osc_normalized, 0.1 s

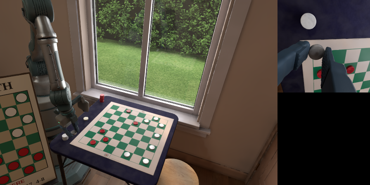R 357 -187 775, 7 21 -97, 34 91 22, 29. Base. Camera 856 -853 1484, -21 84 -50, 96 28 7

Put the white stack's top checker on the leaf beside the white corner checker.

[0.134, 0.022, -0.005, -0.006, 0.001, -0.001, 0.58, 0.000, 0.000, 0.000]
